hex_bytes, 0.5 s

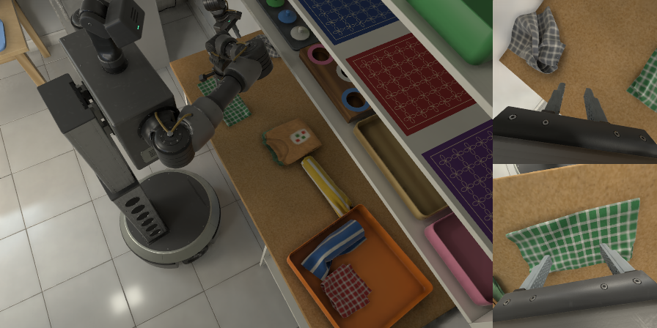R -62 1281 964, 2 100 1, -54 0 84, 91. L -20 1240 1230, 41 91 -10, -58 18 -80, 37. Base. Camera 2175, 2 90 44, 100 -2 0

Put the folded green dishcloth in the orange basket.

8128059D57FF7E281D2C6800800800800800800AA3800800800
